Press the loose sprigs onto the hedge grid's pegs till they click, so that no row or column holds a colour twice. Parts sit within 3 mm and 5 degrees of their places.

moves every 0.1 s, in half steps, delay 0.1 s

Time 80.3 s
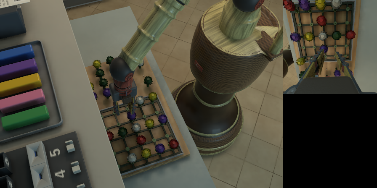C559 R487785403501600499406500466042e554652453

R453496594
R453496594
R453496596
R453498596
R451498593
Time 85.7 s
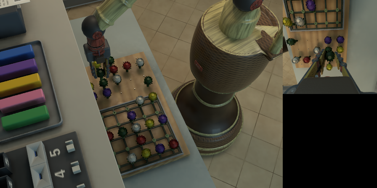C559 R463778440500600500406500466033e545650471

R526498399
R524496399
R524496401
R524496401
R524498401
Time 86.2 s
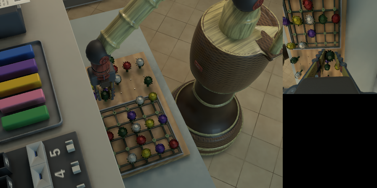C559 R470777410500600501406500466033e547654457

R524498399
R524496401
R526496401
R524496401
R524500401
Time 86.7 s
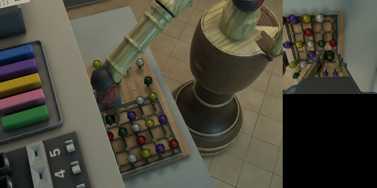C559 R476777382500600501406501466033e548661443

R523506403
R523518405
R521532411
R520546427
R514556452
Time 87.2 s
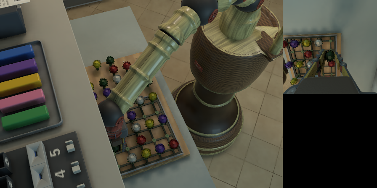C559 R482781356501600501406501466033e549675428

R508552477
R503534497
R501514504
hold
hold
